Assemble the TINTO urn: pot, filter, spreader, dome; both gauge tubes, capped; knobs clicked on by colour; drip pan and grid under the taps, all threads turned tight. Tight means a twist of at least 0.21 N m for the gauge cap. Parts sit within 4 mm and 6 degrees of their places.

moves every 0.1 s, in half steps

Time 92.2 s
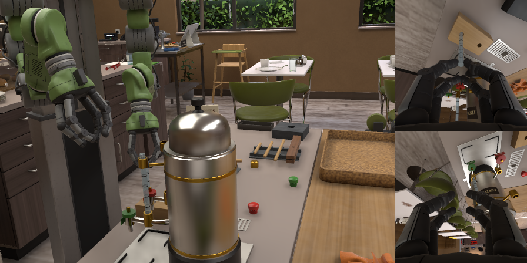C517 R439559458536590475558499582020t518482646i518518647m482517646r482482646e384545530 L456601522507591459599500517006t519511646i518488645m482494646r482504646e445563622

L499480501t500488495
L499460501
L499442501
L504426496500496500500t500490496i500515494m500515493r500483492
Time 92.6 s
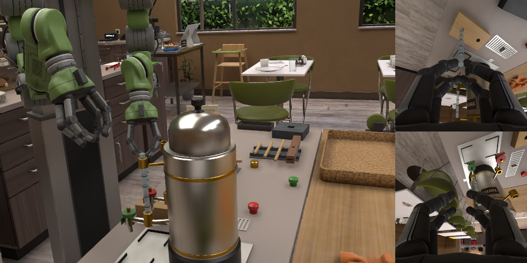C517 R439559458536590475558499582020t518482646i518518647m482517646r482482646e384545530 L456592522507591459599500517006t519510646i518488646m482494646r482504646e445563620

L511416485500490500500t500491496i500513495m500513494r500485493
L517406472500486500500t500490496i500515494m500515493r500483492
L520402464500482500500t500488495i500517493m500517491r500482490
L522398461501480499500t500488494i500518492m500518490r500481489
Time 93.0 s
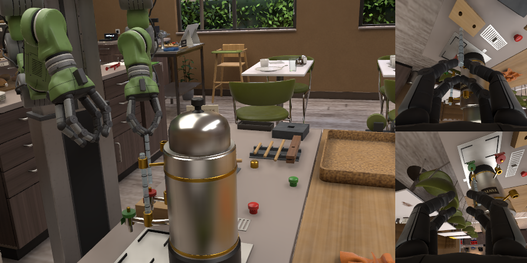C517 R439559458536590475558499582020t518482646i518518647m482517646r482482646e384545530 L460572516511591459596500528006t519510646i518488646m482494646r482504646e447560607

L524396459501480499500t500487494r500480489
L522396461500480500500t500491496i500512495m500513494r500486493
L522398461500480500500t500495498i500507497m500508497r500491496
L522398461500480500500
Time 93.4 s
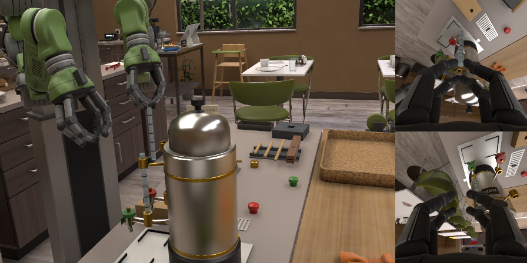C517 R439559458536590475558499582020t518482646i518518647m482517646r482482646e384545530 L464554508517591462592500540007t519510646i518487646m482493646r482504646e448549588

L524398462500480500500i500508497
L526402454499480499500
L530414438499478499500
L531438425499478499500i500509497m500510496
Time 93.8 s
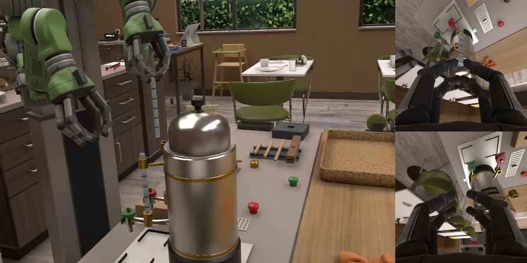C517 R439559458536590475558499581020t518482646i518518647m482517646r482482646e384545530 L470534497523591465585499553007t519511646i518487646m482493646r482504646e450531574

L530464417499480499500t500493497i500511496m500512495r500488494
L524486427499484499500t500491496i500513495m500514494r500486493
L518496448497488500500t500490496i500515494m500515493r500484492
L507502474497494500500t500489495i500517493m500517492r500482491
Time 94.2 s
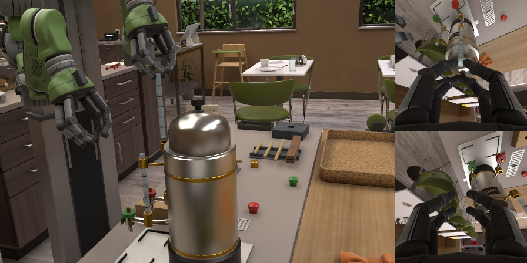C517 R439559457536590475558499581020t518482646i518518647m482517646r482482646e384545530 L476530481527591469577499564007t519510646i518488646m482493646r482504646e452524559

L503500494t500487494i500519492m500519490r500480489
Lt500489495i500515493m500516492r500483491
Lt500494497i500509496m500510495r500489495
Lt500495498i500507497m500508496r500491496
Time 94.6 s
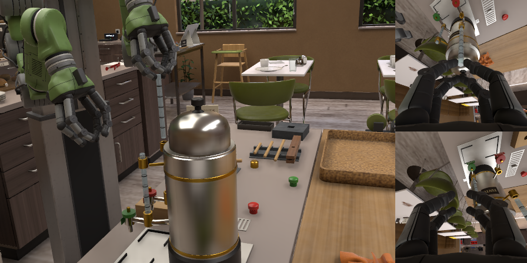C517 R439559458536590475558499582020t518482646i518518647m482517646r482482646e384545530 L476529481527591468577500564007t519511646i518488646m482493646r482504646e452524558

hold
hold
L500502503
hold
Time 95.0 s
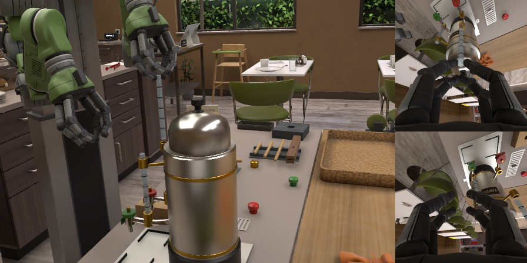C517 R439559458536590475558499582020t518482646i518518647m482517646r482482646e384545530 L476530480527591468577500564007t519511646i518487646m482493646r482504646e452524558

hold
hold
hold
L500502506
L500508506
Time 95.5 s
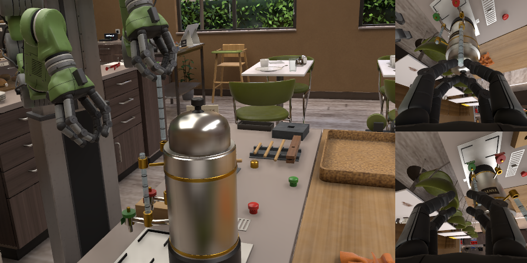C517 R439559458536590475558499582020t518482646i518518647m482517646r482482646e384545530 L476530481527591468577500564007t519511646i518487646m482493646r482504646e452525558

L500512506
L500512506e499504507
L500510506e499502507
L499508504
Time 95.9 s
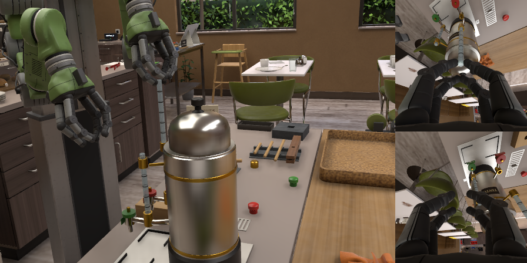C517 R439559458536590475558499582020t518482646i518518647m482517646r482482646e384544530 L476533481527591468577499564007t519511646i518487646m482493646r482504646e452526559

hold
hold
hold
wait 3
L500498506
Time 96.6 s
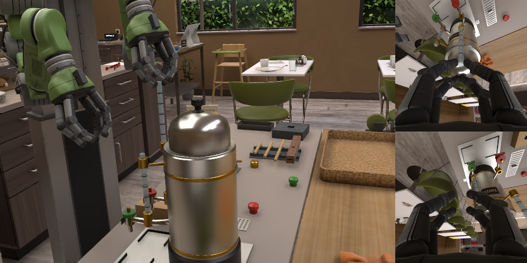C517 R439559458536590475558499582020t518482646i518518647m482517646r482482646e384544530 L476533481527591468577500564007t519511646i518487646m482493646r482504646e452527559

hold
L500498506
hold
hold
L500508503
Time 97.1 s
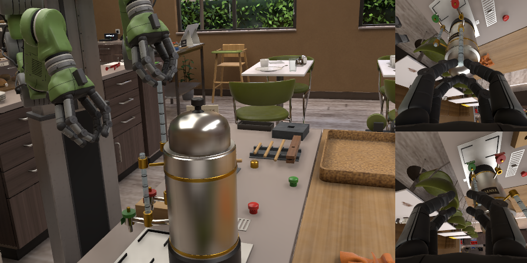C517 R439559458536590475558499582020t518482646i518518647m482517646r482482646e384544530 L476533481527591468577500564007t519511646i518487646m482493646r482504646e452527560

L500520503
L500536503
L499548504
L500556506
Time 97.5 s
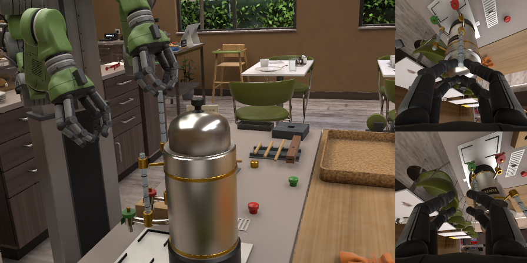C517 R439559458536590475558499582020t518482646i518518647m482517646r482482646e384544530 L476539481527591468577500564007t519511646i518487646m482493646r482504646e452532561

L502558504
L502558504
L500558503
L499558504
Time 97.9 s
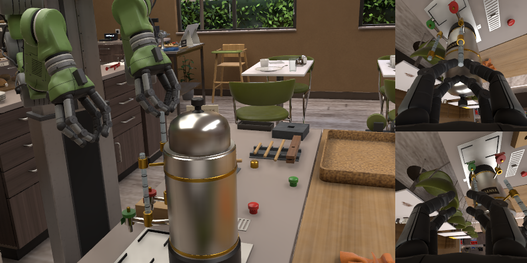C517 R439559458536590475558499582020t518482646i518518647m482517646r482482646e384544530 L476553481527591468577499564007t519511646i518487646m482493646r482504646e452540565

L499554504
L499542504
L500528503
L500512503
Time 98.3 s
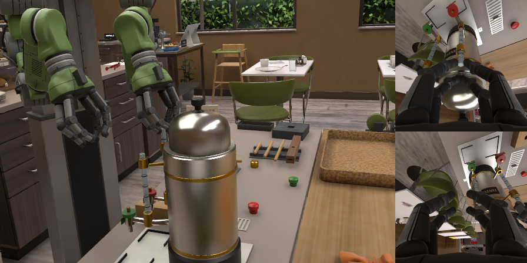C517 R439559458536590475558499582020t518482646i518518647m482517646r482482646e384544530 L476563481527591468577500564007t519511646i518487646m482493646r482504646e451545568

hold
hold
L500502503
L500506503
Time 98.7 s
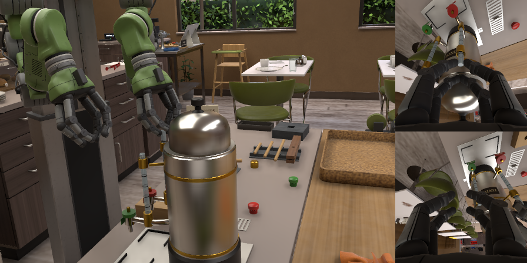C517 R439559458536590475558499582020t518482646i518518647m482517646r482482646e384544530 L476563481527591468577500564007t519511646i518487646m482493646r482504646e451545568

L500512503
L499514504
L499512504
L500508503
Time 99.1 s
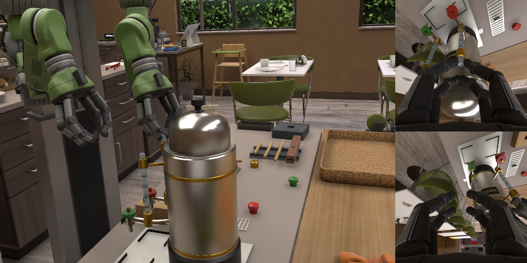C517 R439559458536590475558499582020t518482646i518518647m482517646r482482646e384544530 L476566481527591468577500564007t519511646i518487646m482493646r482504646e451546569

L500504503
hold
hold
Lt500497499i500504499m500505498r500495498
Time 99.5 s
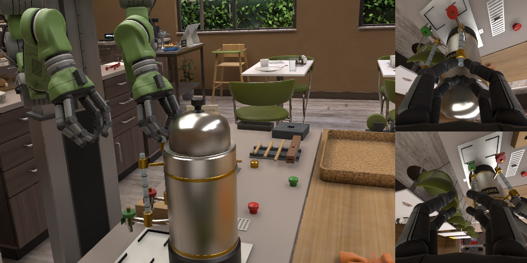C517 R439559458536590475558499582020t518482646i518518647m482517646r482482646e384544530 L476567481527591468577500564007t519511646i518487646m482493646r482504646e451546569

Lt500501500i500501500m500501500r500499500
Li500499500m500499500r500501500
Lt500501500i500498500m500498500r500502500
Lt500502500i500498500m500498500
